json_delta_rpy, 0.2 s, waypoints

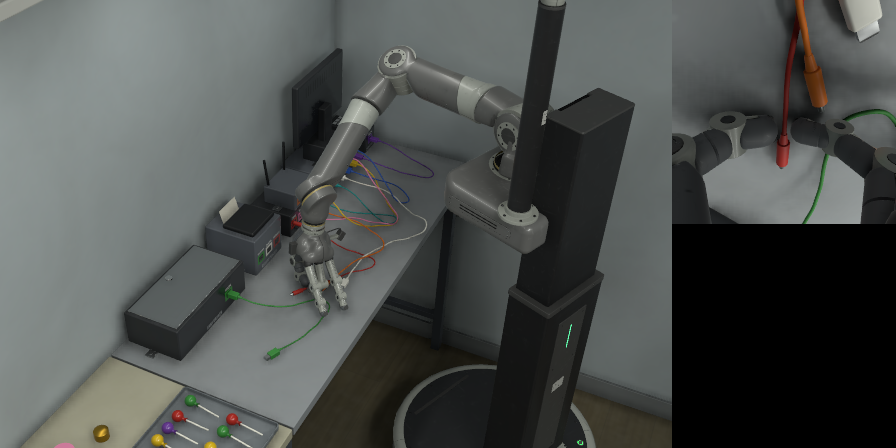R 386 392 4, -5 14 -99, -99 15 7, 10, tips 0 -18 157, 30 124 158, 0 16 160, -30 123 159. Base. Camera -971 1521 1523, 60 -54 -60, -66 -75 1

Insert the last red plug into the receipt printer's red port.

{"arm": {"position": {"x": -0.8, "y": -0.6, "z": -1.2}, "rotation": {"roll": 0.0, "pitch": 0.1, "yaw": 0.0}, "grip": 0.01, "thumb": {"thumb_x": 0.0, "thumb_y": 3.3, "thumb_z": -0.1}, "index": {"index_x": 0.0, "index_y": 0.9, "index_z": -1.2}, "middle": {"middle_x": 0.0, "middle_y": -5.0, "middle_z": 0.0}, "ring": {"ring_x": 0.0, "ring_y": 2.1, "ring_z": -2.0}}}
